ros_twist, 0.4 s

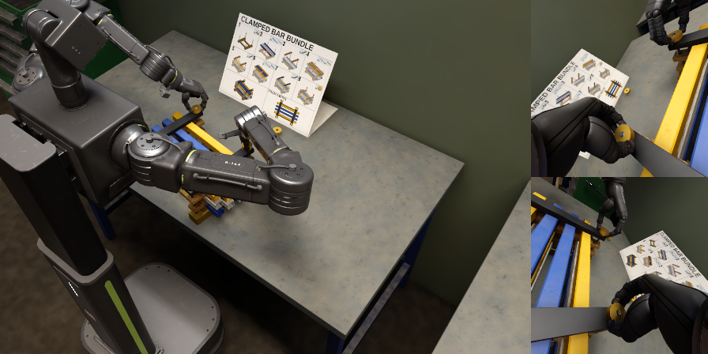R 417 -178 163, 0 0 -100, 71 70 0, 22, tips 12 22 104, 21 55 105, 7 58 105, -9 35 47, -18 35 43. L 452 60 163, 0 0 -100, -83 56 0, 22, tips 18 -22 104, 20 -58 105, 4 -56 105, -8 -35 48, -18 -35 43. Base. Camera -350 -872 1190, 51 42 -75, 61 -79 -2

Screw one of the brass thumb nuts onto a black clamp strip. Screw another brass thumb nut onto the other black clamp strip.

right_twist: {linear: {x: 0.000, y: -0.001, z: 0.000}, angular: {x: 0.00, y: 0.00, z: -0.68}}
right_gripper: {position: 0.007}
right_thumb: {thumb_x: 0.000, thumb_y: 0.000, thumb_z: 0.000}
right_index: {index_x: 0.000, index_y: -0.003, index_z: -0.002}
right_middle: {middle_x: -0.002, middle_y: -0.003, middle_z: -0.002}
right_ring: {ring_x: 0.000, ring_y: 0.000, ring_z: 0.000}
right_little: {little_x: 0.000, little_y: 0.000, little_z: 0.000}
left_twist: {linear: {x: 0.000, y: 0.000, z: 0.000}, angular: {x: 0.00, y: 0.00, z: 0.00}}
left_gripper: {position: 0.007}
left_thumb: {thumb_x: -0.005, thumb_y: 0.000, thumb_z: -0.002}
left_index: {index_x: 0.000, index_y: 0.000, index_z: 0.000}
left_middle: {middle_x: 0.000, middle_y: 0.000, middle_z: 0.000}
left_ring: {ring_x: 0.000, ring_y: -0.004, ring_z: -0.004}
left_little: {little_x: 0.000, little_y: 0.000, little_z: 0.000}
cmd_vel: {linear: {x: 0.000, y: 0.000}, angular: {z: 0.000}}
